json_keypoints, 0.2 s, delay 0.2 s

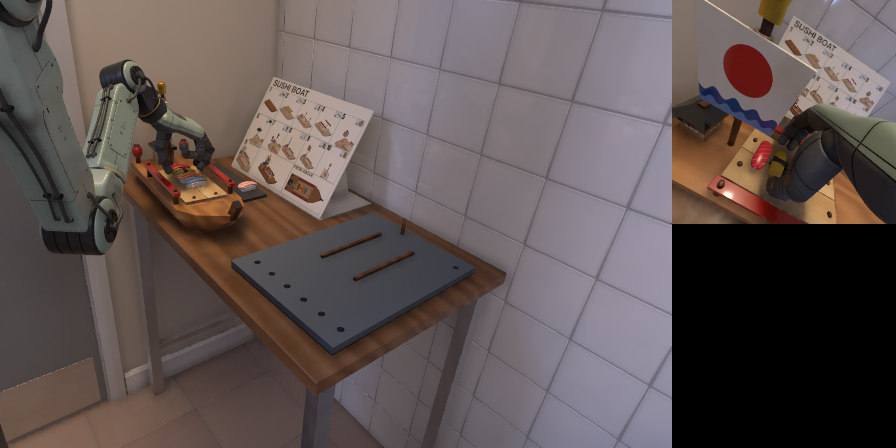R 322 495 934, 1 13 -99, 96 27 4, 57, tips 20 19 148, 31 95 150, 8 96 150, -13 49 75. Base. Camera 230 -644 1372, 38 80 -46, 92 -37 10
{"arm": {"points": [321.4, 479.9, 1052.9, 285.0, 484.6, 932.3, 359.3, 505.7, 935.4], "thumb": [19.5, 18.9, 148.4], "index": [31.1, 95.1, 149.8], "middle": [8.4, 95.6, 150.0], "ring": [-13.4, 49.0, 74.9]}, "base": [0.0, 0.0, 0.000]}

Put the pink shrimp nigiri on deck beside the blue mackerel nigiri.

{"arm": {"points": [346.0, 483.3, 1092.2, 308.3, 484.6, 971.0, 387.7, 508.5, 975.0], "thumb": [19.6, 15.0, 148.4], "index": [31.1, 97.4, 149.8], "middle": [8.4, 97.4, 150.0], "ring": [-13.4, 48.6, 79.0]}, "base": [0.1, 0.0, 0.000]}
